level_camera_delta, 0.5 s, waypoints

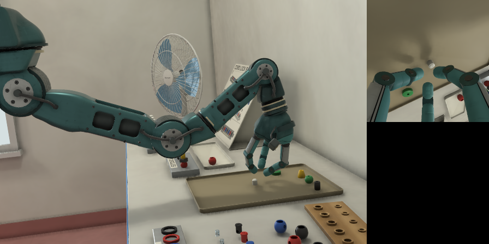R 168 332 1078, -26 92 30, -70 -39 59, 20, tips 0 -17 151, 16 9 153, -16 9 152. Base. Camera 1163, -2 18 98, 100 9 0

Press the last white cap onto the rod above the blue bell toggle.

R485499506473486472501t500498501i499499500m501499500 B500500500
